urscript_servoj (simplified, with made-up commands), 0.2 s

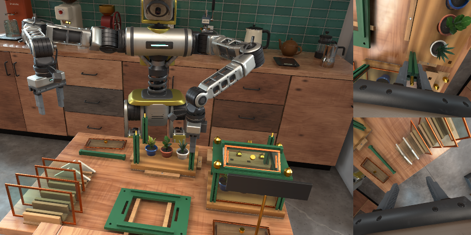R joints 124 71 -121 99 -79 90 -26, 420 -390 283, 0 0 -100, 78 -62 0, 66. L joints 95 27 -115 92 -85 67 -41, 461 112 130, -1 0 -100, -97 24 1, 19. Torso joints 479. Base. Camera 1379 -76 735, -88 12 -46, 11 99 5
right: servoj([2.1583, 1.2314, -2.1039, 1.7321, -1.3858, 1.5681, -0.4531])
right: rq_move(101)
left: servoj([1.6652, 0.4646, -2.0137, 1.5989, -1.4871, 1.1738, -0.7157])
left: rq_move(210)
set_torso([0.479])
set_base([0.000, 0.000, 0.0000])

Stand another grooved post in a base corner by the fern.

right: servoj([2.1578, 1.2316, -2.1042, 1.7326, -1.3863, 1.5672, -0.4528])
left: servoj([1.6653, 0.4657, -2.0139, 1.6007, -1.4880, 1.1729, -0.7148])
left: rq_move(143)
set_base([0.000, 0.000, 0.0004])
